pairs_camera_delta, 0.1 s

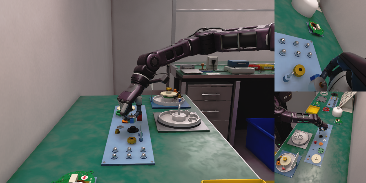R -19 91 738, 0 97 24, -70 17 -69, 13, tips 14 21 91, 14 56 92, 5 38 53, -8 35 48, -18 34 43. Base. Camera 332, -1 -97 -24

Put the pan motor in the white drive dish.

position x=+48 y=-21 z=+21 rotation rx=-0.1 ry=+0.0 rz=-0.3 grip=-13 thumb thumb_x=+0 thumb_y=+4 thumb_z=-2 index index_x=+1 index_y=-6 index_z=-3 middle middle_x=+0 middle_y=+0 middle_z=+0 ring ring_x=-1 ring_y=+1 ring_z=-1 little little_x=+0 little_y=+1 little_z=+0 | base forward=+0 left=+0 turn_left=+0.0
